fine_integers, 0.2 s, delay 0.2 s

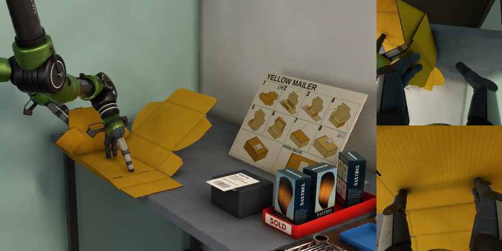R 454 -2 818, 18 1 -98, 6 100 2, 126, tips 0 -75 146, 12 74 147, -12 74 147. L 380 222 907, 61 -29 -73, 18 96 -23, 67, tips 0 42 146, 12 -44 147, -12 -41 147. Base. Camera -318 -1533 1398, 54 80 -27, 83 -56 0
45412,-181,81773,958,29597,169,12610,0,-7464,14616,1151,7352,14680,-1152,7431,14694,37952,22212,90657,1197,24226,-3701,6737,0,4199,14569,1151,-4413,14721,-1151,-4083,14670,0,0,0

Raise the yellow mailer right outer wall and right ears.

45161,-673,80585,966,29641,-238,11674,0,-6555,14795,1151,3877,15332,-1152,7422,14700,35014,30234,88159,61,24403,-460,6630,0,4111,14542,1152,-4108,14711,-1152,-4141,14672,2,13,5
